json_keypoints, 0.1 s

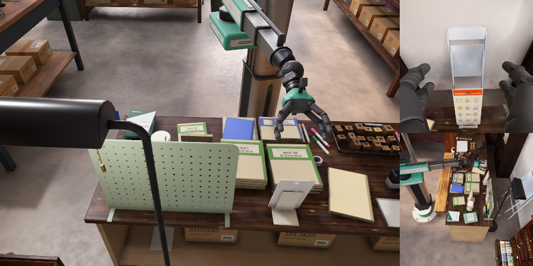R 157 1019 330, 26 93 -24, 96 -27 0, 118, tips 18 -67 146, 18 67 146, -18 67 147, -18 -67 146. Camera 580 1567 888, -16 -73 -67, -98 22 0
{"arm": {"points": [125.3, 907.1, 358.8, 90.3, 1038.0, 330.2, 223.6, 1000.4, 330.1], "thumb": [18.4, -67.3, 146.4], "index": [18.4, 67.1, 146.5], "middle": [-18.4, 67.4, 146.5], "ring": [-18.4, -67.3, 146.4]}}

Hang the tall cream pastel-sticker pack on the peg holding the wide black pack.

{"arm": {"points": [125.2, 906.8, 331.5, 90.1, 1038.0, 303.6, 223.7, 1000.3, 303.6], "index": [18.4, 67.5, 146.4], "middle": [-18.4, 67.3, 146.1], "ring": [-18.4, -67.2, 146.0]}}
